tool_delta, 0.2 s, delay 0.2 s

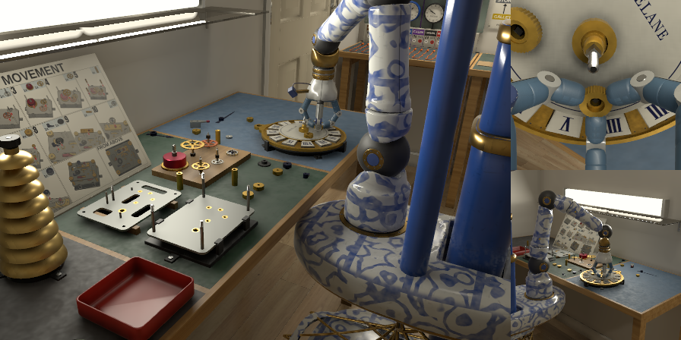R 190 452 1283, -1 100 0, 18 0 98, 20, tips 0 -18 132, 16 9 132, -15 9 131. Base. Camera 1269, 1 41 91, 100 -2 0

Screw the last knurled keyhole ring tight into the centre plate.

R501500498500500550485t500505498i493496496m507496495 B500500500
